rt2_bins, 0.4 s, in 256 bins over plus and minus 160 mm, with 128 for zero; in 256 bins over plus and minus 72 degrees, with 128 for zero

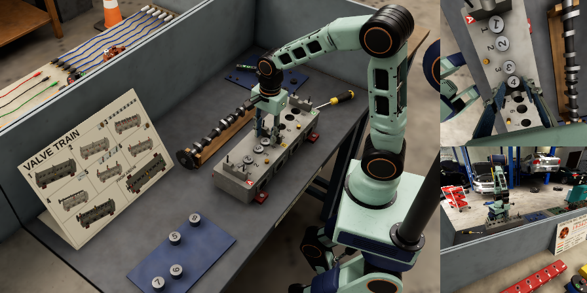R 378 -110 131, -1 0 -100, 95 -30 -1, 46. Base. Camera 168 913 1140, 24 -66 -72, -94 -34 0

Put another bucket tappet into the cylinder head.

0 140 159 180 128 128 128 171 128 128 128
